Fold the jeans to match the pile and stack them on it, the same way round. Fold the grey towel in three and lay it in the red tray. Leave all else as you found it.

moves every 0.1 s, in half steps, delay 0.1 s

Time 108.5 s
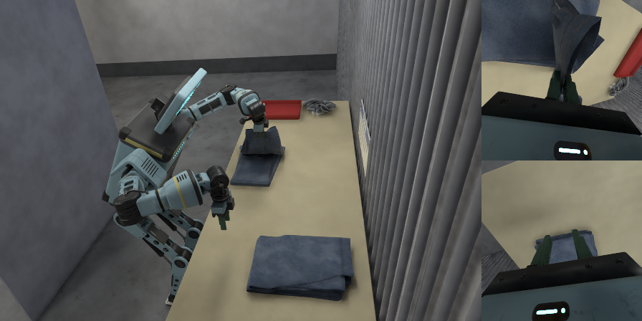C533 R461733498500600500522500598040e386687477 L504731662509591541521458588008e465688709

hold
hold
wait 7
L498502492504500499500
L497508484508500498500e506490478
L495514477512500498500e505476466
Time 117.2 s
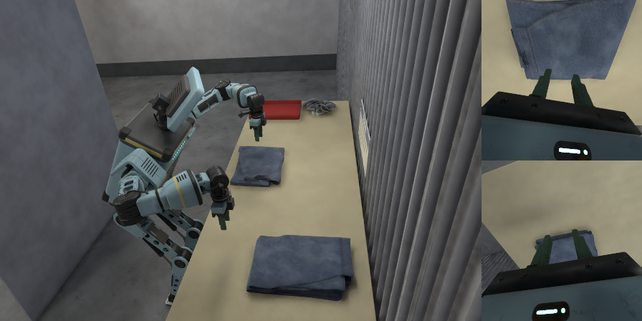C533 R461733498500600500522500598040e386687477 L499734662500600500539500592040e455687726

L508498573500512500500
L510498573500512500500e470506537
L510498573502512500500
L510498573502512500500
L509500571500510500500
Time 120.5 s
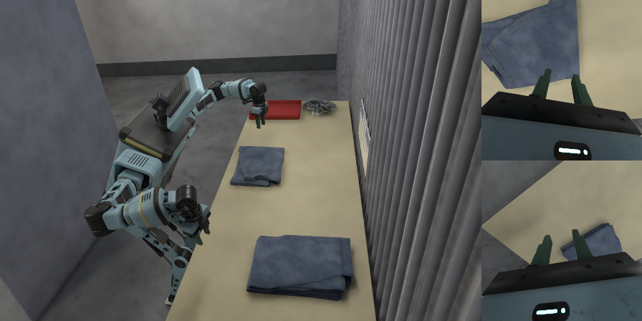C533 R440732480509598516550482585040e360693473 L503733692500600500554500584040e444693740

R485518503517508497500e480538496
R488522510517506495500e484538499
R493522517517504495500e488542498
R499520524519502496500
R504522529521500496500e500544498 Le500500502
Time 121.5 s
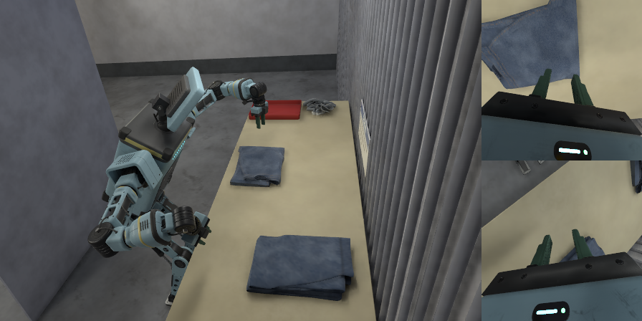C533 R441743493517586549549450572040e357717472 L503733692500600500554500584040e444692740

R530508555515492499500e540536504
R534508558513490498500e544530505
R536506558508490500500e548524505
R538504558506492499500e551522508
R537502560504492501500e555516509
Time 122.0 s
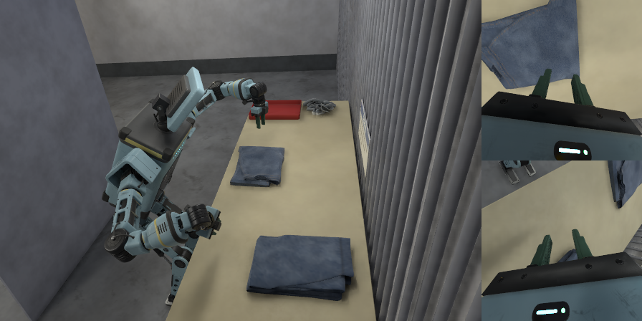C533 R451746510512579560542441569040e372727473 L503733692500600500554500584040e444692740

R537502560502490502500e559508510
R537498558498490502500e563504512
R536494558496490501500e561494512
R531494559494490501500e558490513
R530492557492490500500e557480513
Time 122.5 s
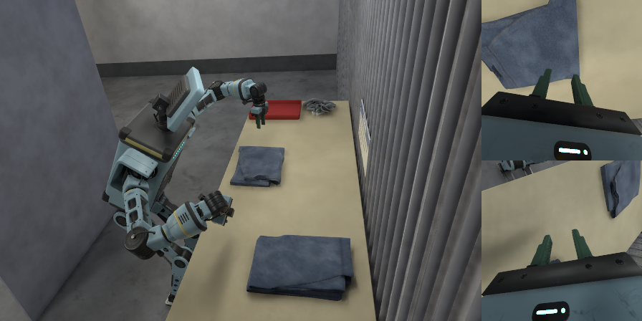C533 R461745527505581559536444574040e388728477 L503733692500600500554500584040e444692740

R528490554490490500500e556476515
R526488552488490500500e554474517
R523488549486492499500e553472519
R520488543486492499500e548464517
R517488540486492499500e540464516
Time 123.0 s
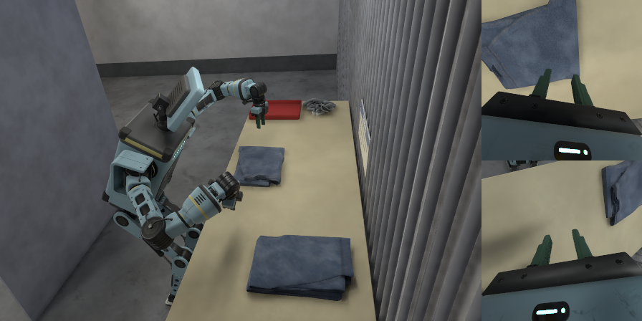C533 R467743539500587550530452583040e401722480 L503733692500600500554500584040e444692740

R515488536484494497500e537462517
R514490531482496497500e537462519
R513488527484496499500e533460519
R512490523484496499500e527460518
R511490518484498497500e523462517
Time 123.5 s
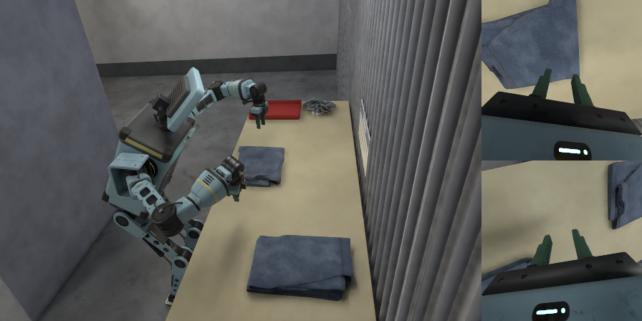C533 R472739549499594535524467591040e413709487 L503733692500600500554500584040e444693740

R509490514484498497500e519464516
R508490512484498497500e517468516
R508490510486498497500e512466513
R507494507488500498500e513470515
R505492505489500496500e508476510
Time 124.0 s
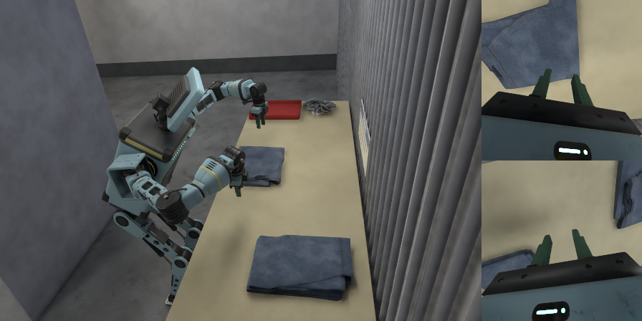C533 R474737552501597523522478595040e417701490 L503733692500600500554500584040e444693740

R504494503491500496500e508478512
R504496503492500498500
R504496503494500499500e506484509
R504496501494500499500e503482507
hold
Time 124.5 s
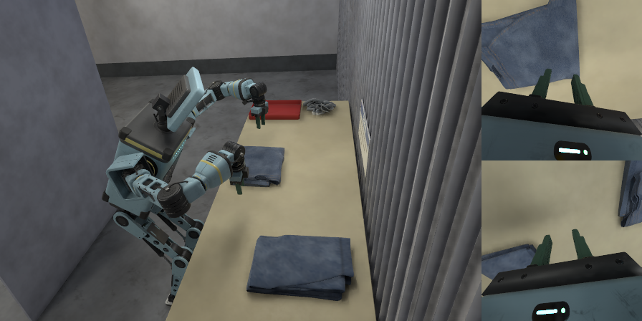C533 R475736553503599514522486596040e419695493 L503733692499600500554500584040e444693740

hold
hold
B500501500
B500504500
B500509500
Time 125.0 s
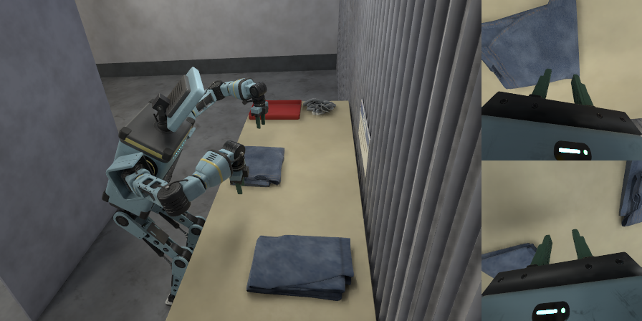C533 R475735553503599514522486597040e419694493 L503733692500600500554500584040e444693740

B500514500
B500518500
B500522500
B500525500
B500528500
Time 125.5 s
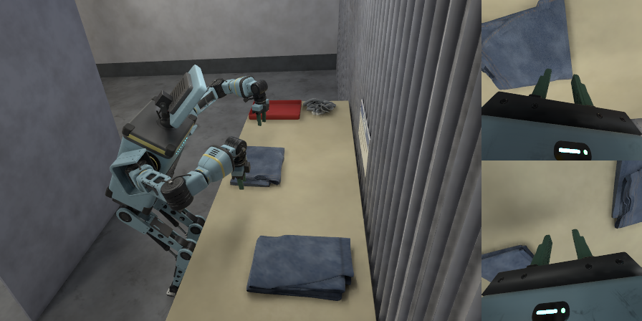C533 R477735562503599514522486597040e421694501 L505733701500600500554500584040e446693748

B500531500
B500534500
B500536500
B500536500
B500537500
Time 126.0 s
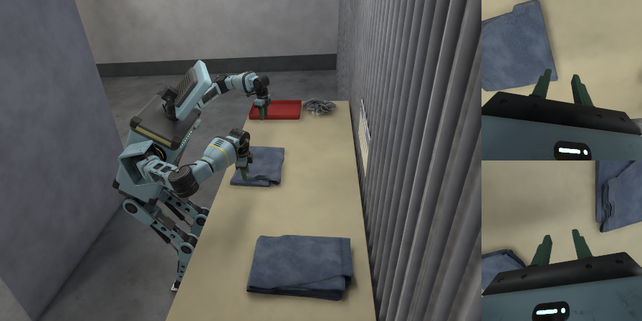C533 R481735580503599514522486597040e424694519 L509733719500600500554500584040e449693765

B500537500
B500536500
B500534500
B500532500
B500530500
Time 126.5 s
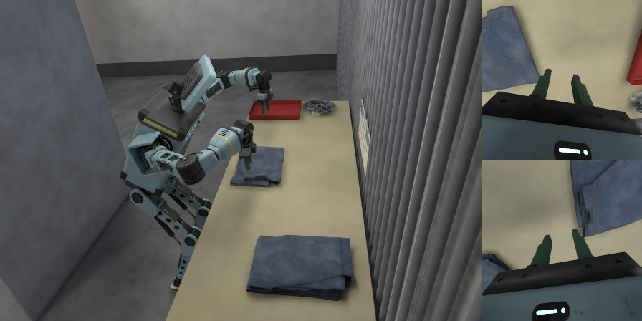C533 R485735599503599514522486597040e429694538 L513733738500600500554500584040e453693785

B500527499
B500523499
B500519500
B500515501
B500511500
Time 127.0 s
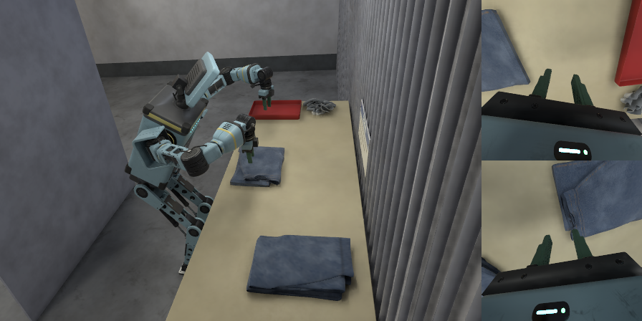C533 R488735613503599514522486597040e432694553 L516733752500600500554500584040e457693800

B500506500
hold
hold
E499500
E486500
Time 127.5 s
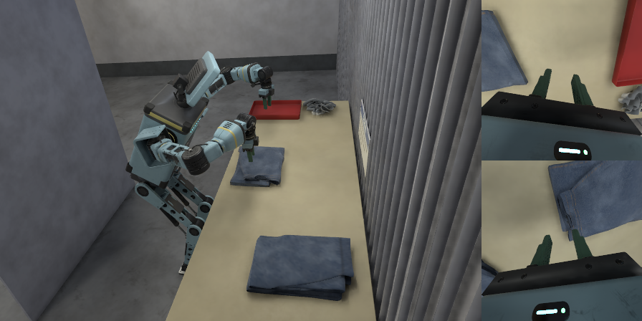C533 R488735614503599514522486597040e432694555 L516733753500600500554500584040e457693801

E460500
E432500
E418500
E426500
E452500
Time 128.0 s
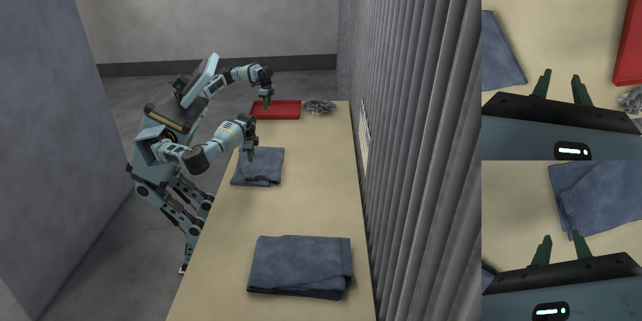C533 R488735614503599514522486597040e432694555 L516733753500600500554500584040e457693801

hold
hold
hold
hold
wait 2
R500502502500500500540 L499500494500508500532
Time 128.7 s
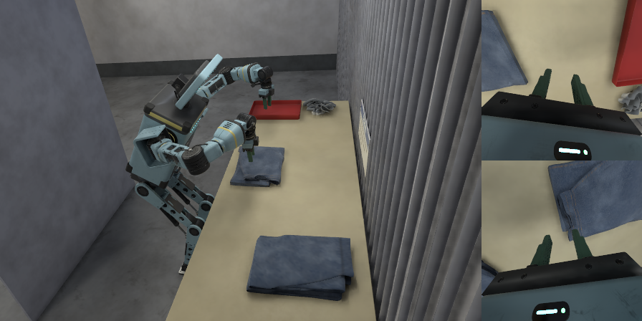C533 R488735614503599514522486597040e432694555 L516733753500600500554500584040e457693801

R500504502500500500540 L498500490500516500500
R500506502500500500540 L495502485500526500500
R503506503502500500540 L493502479500534500500
R503506505502500500526 L493504475500536500500
R503508503 L493504475500536500500
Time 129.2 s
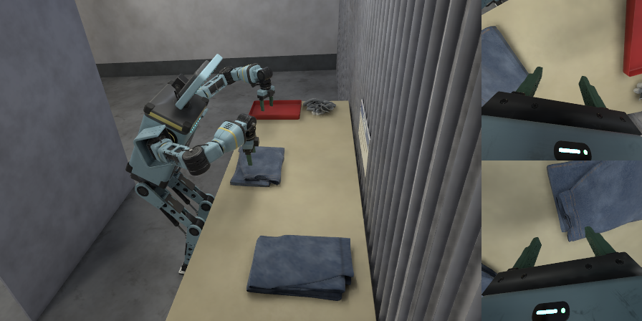C533 R489737615503599514522485596093e432695555 L515733749500600500571500570072e458693800

R501508504 L495504477500536500500
R501508506 L495504477500536500500
R503508505502498500500 L493506477500536500500e507496492
R503510503 L493508479500536500500e507496492
R501508504 L493506477500536500500e507496492
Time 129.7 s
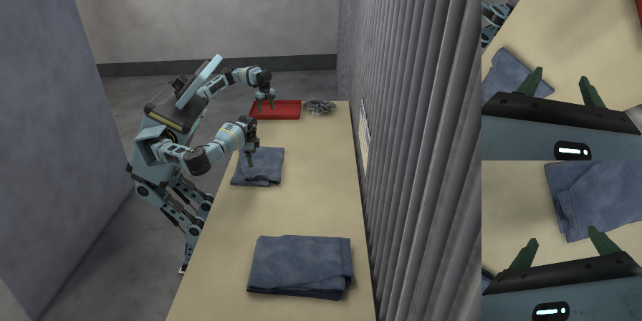C533 R489739616503599515521484596097e433696555 L513735742500600500592500538072e461692798

R501508506 L493506477500536500500
R501510506 L493508479500536500500
R503510503 L495508477498536500500
R503510503502500500500 L495508477500536500500
R501510506 L493508477500536500500
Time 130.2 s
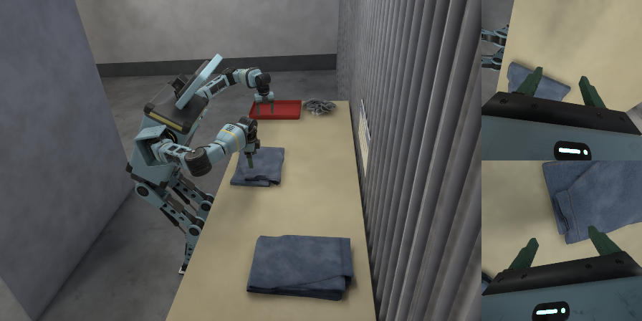C533 R490742618503599516521484596097e434697556 L511737736500600500600500504072e463693796

R501510506 L493508477500534500500
R501510506 L493510479500534500500
R501510504 L495510478500536500500
R501510504502498500500 L495510477500536500500e510496488
R501510506 L493510477500536500500
